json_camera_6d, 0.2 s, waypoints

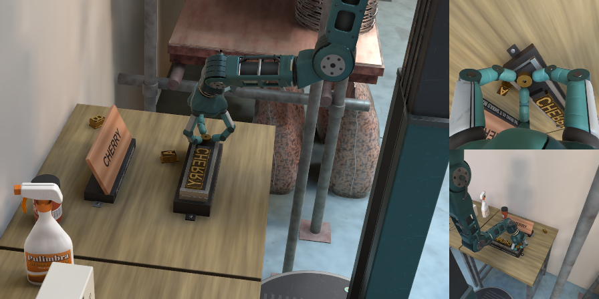R -49 -26 1794, -7 83 56, 30 55 -78, 32, tips 0 -24 137, 21 12 136, -21 12 136. Camera 1791, 6 -83 -56
{"arm": {"position": [-0.049, -0.026, 1.794], "rotation": [0.952, -0.114, 0.283, 0.298, 0.550, -0.780], "gripper": 0.032, "thumb": [0.000, -0.024, 0.137], "index": [0.021, 0.012, 0.136], "middle": [-0.021, 0.012, 0.136]}}

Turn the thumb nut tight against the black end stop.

{"arm": {"position": [-0.049, -0.025, 1.795], "rotation": [0.958, -0.105, 0.269, 0.281, 0.552, -0.785], "gripper": 0.023, "thumb": [0.000, -0.020, 0.137], "index": [0.017, 0.010, 0.136], "middle": [-0.017, 0.010, 0.136]}}
